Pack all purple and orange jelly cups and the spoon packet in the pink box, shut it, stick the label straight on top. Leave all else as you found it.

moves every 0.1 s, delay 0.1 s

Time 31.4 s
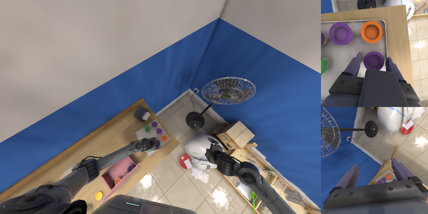C566 R579691265507591542485542411094e625616175 L495759276538591515536500407071e413652233 E510566

L500499500500500500480
L500500500
hold
hold
hold
hold
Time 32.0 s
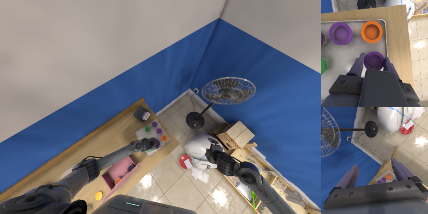C566 R579691265507591542485542411094e625616175 L495759276538591515536500407054e413652233 E510566

hold
hold
L500493500
L499484500
L494475498
L488469494500499500500
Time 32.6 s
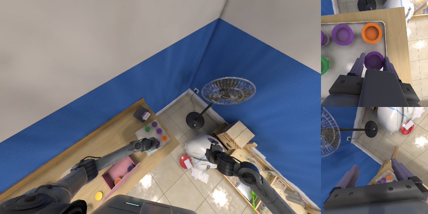C566 R579691265507591542485542411094e625616175 L495755276538591515536500407053e411651233 E510566

L475471488
L463477482500498499500
L453482479500497499500e453476484
L449484476500496500500e453471485
L448486474500496500500
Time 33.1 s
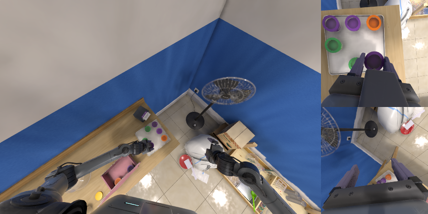C566 R579691265507591542485542411094e625616175 L476740267538591516540500408053e385639224 E510566

L448487472500497500500
L449488470500497500500
L450490469500497500500
L452494465500496500500
L454498463500496500500
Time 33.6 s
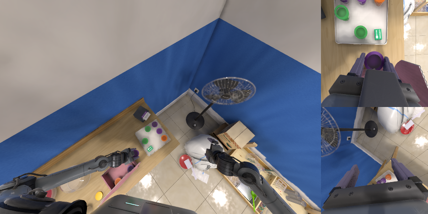C566 R579691265507591542485542411094e625616175 L448734251536591519546500411053e365619216 E510566

L456503460500497500500
L457506460500497500500
L461507463500497500500
L467508468501497500500
L477506477
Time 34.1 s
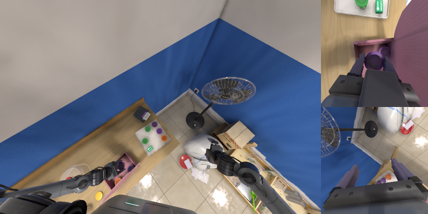C566 R579691265507591542485542411094e625616175 L427735231535591520551500414053e360609212 E510566

L487504486500499500500
L494502495
hold
hold
hold
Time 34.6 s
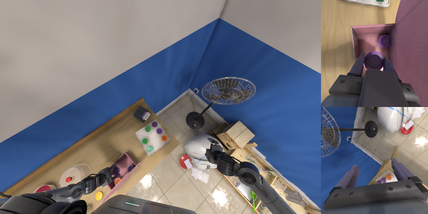C566 R579691265507591542485542411094e625616175 L420737224535591522552500415053e359607209 E510566

hold
L501506499
L503513497
L506524494
L507532493
L508533493499500500500
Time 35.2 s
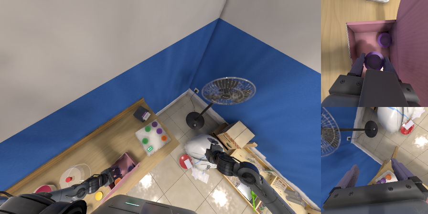C566 R579691265507591542485542411094e625616175 L421745223535591522552500415053e362612207 E510566

L507529493
L506523494
L506517493
L505510495
L504504496500500500508
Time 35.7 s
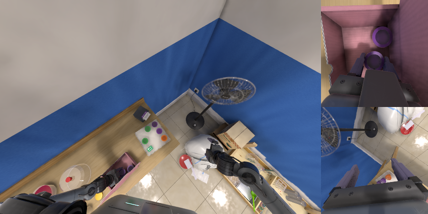C566 R579691265507591542485542411094e625616175 L425758219535591521552500415053e371624202 E510566

hold
hold
hold
hold
hold
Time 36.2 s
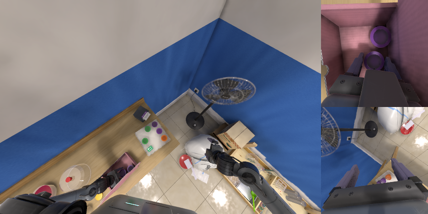C566 R579691265507591542485542411094e625616175 L426759218535591521552500415061e372625202 E510566

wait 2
L499495499500501501500
L497487499
L492476503
L490468511
L494466521500498500500
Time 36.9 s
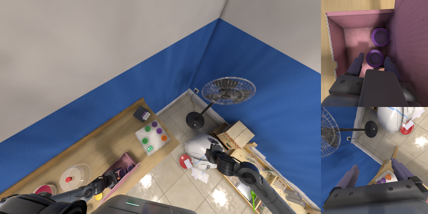C566 R579691265507591542485542411094e625616175 L424751219534592521552500414061e368621203 E510566

L503470528499496501503e485480519
L517480535498492501500
L529490540497489502505
L538496542496488502500
L541498544496487502500
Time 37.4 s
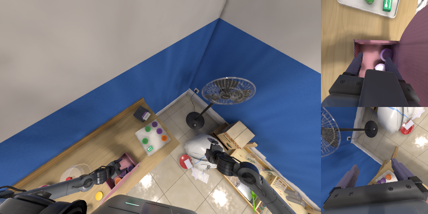C566 R579691265507591542485542411094e625616174 L432740237529593522563498422066e363615210 E510566

L542499544497486503500
L542500543497486503503
L542500543496487502500
L541499544496487502500
L542500543496486503500
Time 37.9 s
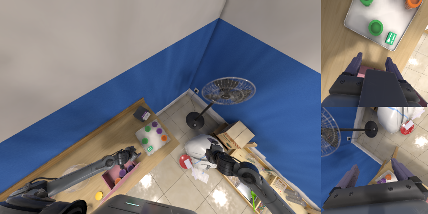C566 R579691265507591542485543411094e625616175 L457739264518596521582497443069e382637214 E510566

L543501541496486503500
L544501541496487503500
L544501540497487503500
L545502539497487502500
L544503537496487502500
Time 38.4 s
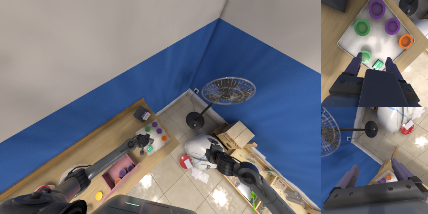C566 R579691265507591542485542411094e625616175 L481740286508598518594498467069e412652224 E510566

L541503534497488503500
L537502528498489502500
L526502519498492501500
L515501511499496501500
L506501505500498501500
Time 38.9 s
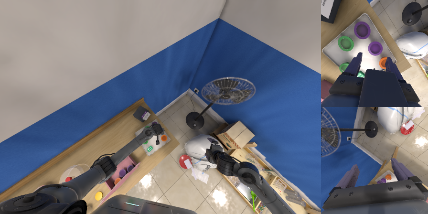C566 R580691265507591542485543411094e625616175 L497742299502599514599500483069e432654235 E510566

hold
L499500500
hold
hold
hold
L500506501
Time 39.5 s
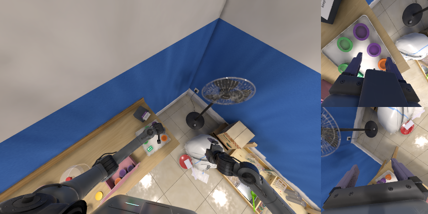C566 R579691265507591542485542411094e625616175 L498742300501599514599501484069e434654237 E510566

L499512503500500499500
L499520504
L500527504
L501528504
L501524504
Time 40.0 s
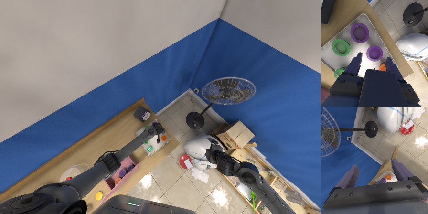C566 R579691265507591542485542411094e625616175 L498752302502599514599500484069e440652242 E510566

L500518503
L500512502
L500506501
hold
hold
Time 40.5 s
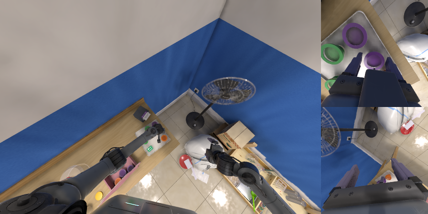C566 R579691265507591542485542411094e625616175 L498759303502599514599500484069e444651245 E510566

L500499500500500500481
hold
hold
hold
hold
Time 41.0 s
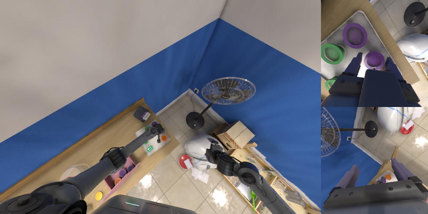C566 R579691265507591542485542411094e625616175 L498759303502599514599500484060e444651245 E510566

hold
hold
hold
L500493500
L499484499e486503496
L495475495499503500500
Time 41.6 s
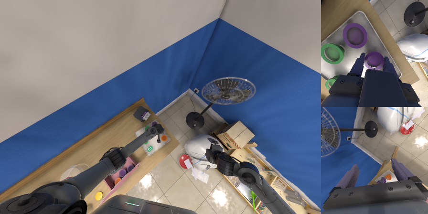C566 R579691265507591542485542411094e625616175 L498758303502599514599500484053e443651244 E510566

L489470489499507500500
L478474478500515500500
L468481467500523500500
L460486460500528500500
L458489457500530500500
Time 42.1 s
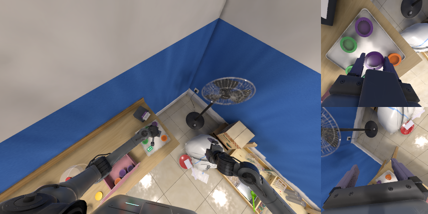C566 R579691265507591542485542411094e625616175 L489744294505599513593500463053e424654234 E510566

L456491455500531500500
L456491455500532500500
L456490455499531500500e444473493
L456490455499531500500e446468496
L456491455499531500500
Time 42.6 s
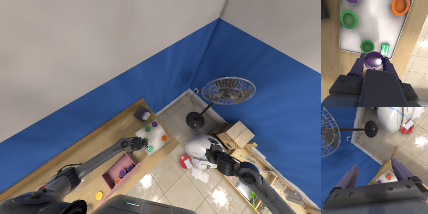C566 R579691265507591542485542411094e625616175 L463738267512599507552500414053e387640223 E510566

L456492455500531500500
L456493456500531500500
L454495456500531500500
L453498457499531499500
L452501459499531500500
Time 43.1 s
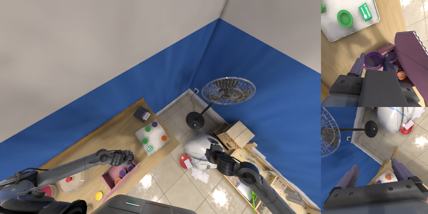C566 R579691265507591542485542411094e625616175 L438734242514599499494500400053e365619223 E510566

L452504460500531500500
L452506460500530500500
L455506464500528500500
L461505469500525500500
L472504478500518500500
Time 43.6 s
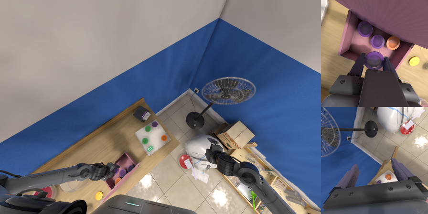C566 R579691265507591542485542411094e625616175 L413736221511599491442499418053e358605222 E510566

L483502487500510500500
L493501494500505500500
hold
hold
hold
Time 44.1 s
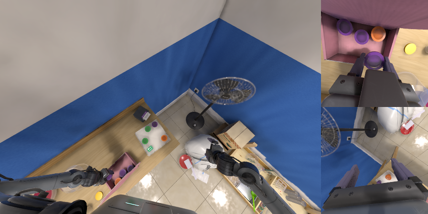C566 R579691265507591542485542411094e625616175 L406737215510599490431499428053e357604222 E510566

hold
L500507501
L499516501
L500528501501500500500
L500536501
L500535501
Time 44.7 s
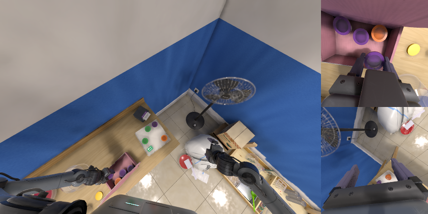C566 R579691265507591542485542411094e625616175 L406747216510599491431500428053e361613219 E510566

L499530501
L500522497
L502513493
L502506493
L501502493500500500508
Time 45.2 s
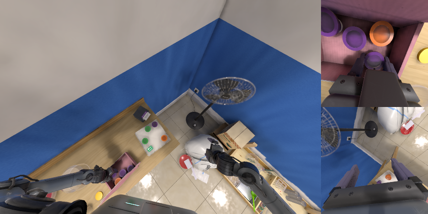C566 R579691265507591542485542411094e625616175 L407759215510599491431500428053e367621217 E510566

L501500495
hold
hold
hold
hold
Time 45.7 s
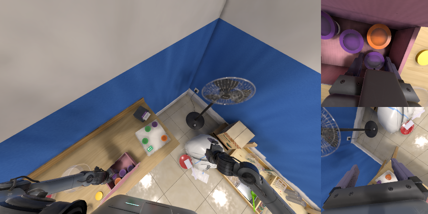C566 R579691265507591542485542411094e625616175 L407759213510599491431500428061e367621217 E510566

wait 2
L500494500
L499487501
L499475504
L501465508500499499500
L509464516500496499500
